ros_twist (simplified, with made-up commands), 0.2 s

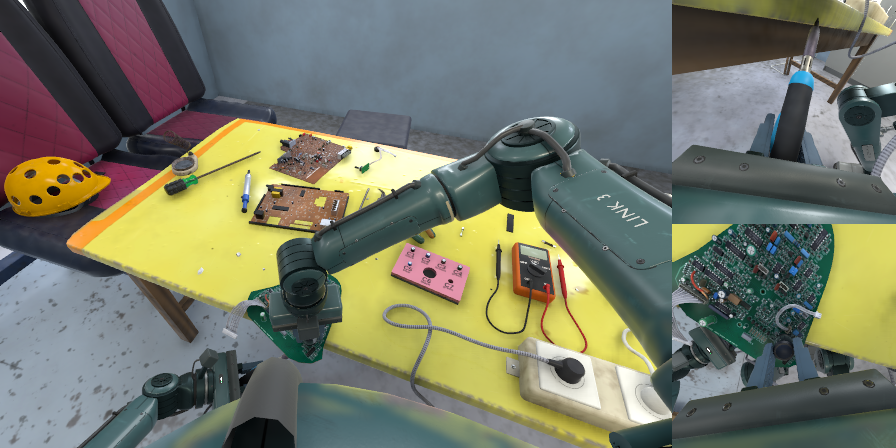R 365 -9 629, 2 1 -100, -1 -100 -1, 26. L 365 81 471, 14 -93 -34, -99 -15 -1, 27. Base. Head -10 45. Camera 109 -14 1165, 70 -12 -71, -17 -98 0

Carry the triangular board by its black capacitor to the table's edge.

right_twist: {linear: {x: 0.000, y: 0.000, z: -0.004}, angular: {x: -0.01, y: 0.02, z: 0.00}}
right_gripper: {position: 0.039}
left_twist: {linear: {x: 0.000, y: 0.000, z: 0.000}, angular: {x: 0.00, y: 0.00, z: 0.00}}
left_gripper: {position: 0.000}
cmd_vel: {linear: {x: 0.000, y: 0.000}, angular: {z: 0.00}}
head: {pan: 0.00, tilt: 0.00}
